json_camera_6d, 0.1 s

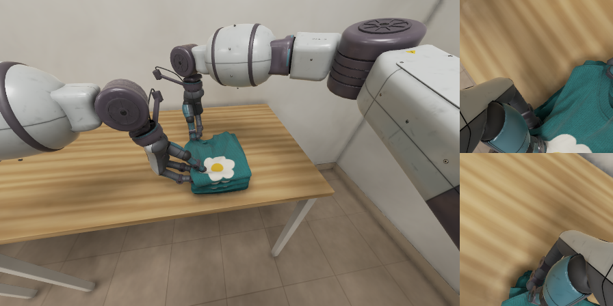R -139 -67 600, 6 100 4, -4 -4 100, 0, tips 21 49 153, 31 63 155, 6 53 150. L -101 55 474, 78 41 47, 61 -62 -48, 0, tips 21 -43 155, 30 -65 156, 6 -63 155. Base. Head -10 42. Camera 1247, 0 -74 -67
{"right": {"position": [-0.139, -0.067, 0.600], "rotation": [-0.997, 0.063, -0.039, -0.042, -0.040, 0.998], "gripper": 0.000, "thumb": [0.021, 0.049, 0.153], "index": [0.031, 0.063, 0.155], "middle": [0.006, 0.053, 0.150]}, "left": {"position": [-0.101, 0.055, 0.474], "rotation": [-0.093, -0.668, 0.739, 0.615, -0.622, -0.485], "gripper": 0.000, "thumb": [0.021, -0.043, 0.155], "index": [0.030, -0.065, 0.156], "middle": [0.006, -0.063, 0.155]}, "base": [0.000, 0.000, 0.000], "head": [-0.174, 0.733]}

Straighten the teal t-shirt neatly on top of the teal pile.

{"right": {"position": [-0.139, -0.069, 0.601], "rotation": [-0.997, 0.063, -0.039, -0.042, -0.042, 0.998], "gripper": 0.000, "thumb": [0.026, 0.083, 0.138], "index": [0.028, 0.038, 0.143], "middle": [0.007, 0.050, 0.149]}, "left": {"position": [-0.100, 0.055, 0.474], "rotation": [-0.093, -0.668, 0.739, 0.615, -0.622, -0.485], "gripper": 0.000, "thumb": [0.022, -0.054, 0.152], "index": [0.029, -0.057, 0.153], "middle": [0.006, -0.060, 0.154]}, "base": [0.000, 0.000, 0.000], "head": [-0.174, 0.733]}
